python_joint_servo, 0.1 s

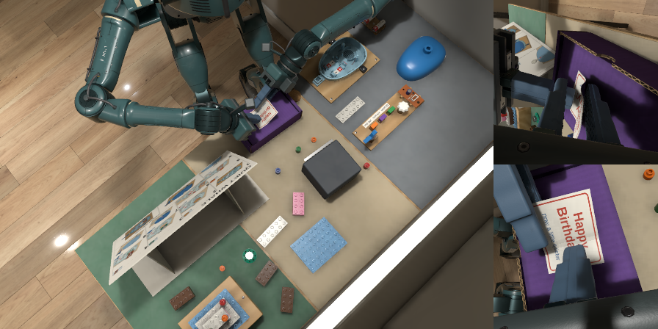R joints 80 40 -81 101 -71 64 -47, 444 -35 73, -9 62 -78, 98 19 4, 0. L joints 75 47 -86 126 -113 35 -83, 408 -9 83, 28 -78 -55, -8 55 -83, 19. Torso joints 260. Base. Camera 878 -175 1190, -27 6 -96, 38 92 -5
right.servo_j([1.399, 0.701, -1.414, 1.765, -1.245, 1.116, -0.822])
right.gripper.move(0.000)
left.servo_j([1.315, 0.826, -1.497, 2.195, -1.975, 0.607, -1.441])
left.gripper.move(0.019)
torso.move(0.260)
base.move(0.000, 0.000, 0.000)

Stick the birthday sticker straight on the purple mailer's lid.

right.servo_j([1.398, 0.701, -1.415, 1.765, -1.247, 1.115, -0.823])
left.servo_j([1.314, 0.827, -1.497, 2.194, -1.975, 0.606, -1.442])
